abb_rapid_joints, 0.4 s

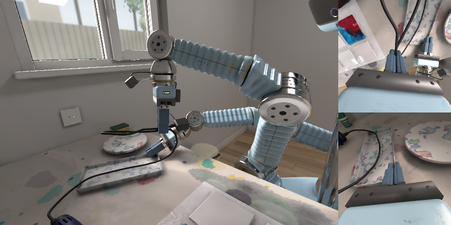R joints -81 78 5 36 33 31 133, 82 612 22, -27 85 -45, 95 30 0, 6. L joints 28 -37 -29 81 -37 108 -150, -51 537 175, -9 9 -99, 97 23 -6, 6. Torso joints 255. Camera -481 493 348, 96 5 -28, 3 -100 -7
T_ROB_R: MoveAbsJ [-81.2,77.6,5.3,36.0,32.9,31.4,133.3], vmax, fine, tool0;
T_ROB_R: g_MoveTo 5.7;
T_ROB_L: MoveAbsJ [27.9,-36.6,-29.2,80.9,-37.2,107.8,-150.1], vmax, fine, tool0;
T_ROB_L: g_MoveTo 5.5;
Set_torso [255.3];

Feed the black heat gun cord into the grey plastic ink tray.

T_ROB_R: MoveAbsJ [-81.2,77.9,5.4,36.1,32.9,31.3,133.2], vmax, fine, tool0;
T_ROB_R: g_MoveTo 6.8;
T_ROB_L: MoveAbsJ [26.2,-34.2,-33.3,88.4,-42.4,101.2,-154.6], vmax, fine, tool0;
T_ROB_L: g_MoveTo 4.8;
